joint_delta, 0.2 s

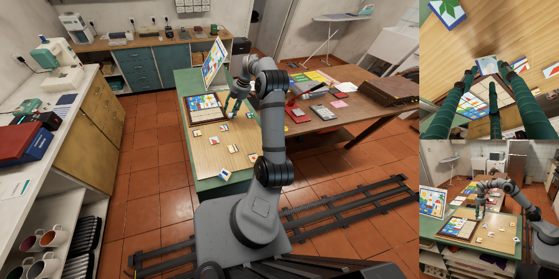R joints 38 -32 41 67 -12 84 -135, 643 -87 63, 5 19 -98, -98 -18 -8, 56. Torso joints 700. Base. Head -10 52. Camera 14 155 647, 60 -11 -79, -18 -98 0

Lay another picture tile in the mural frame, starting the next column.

R447523506475484469744494 B500500500 E500500
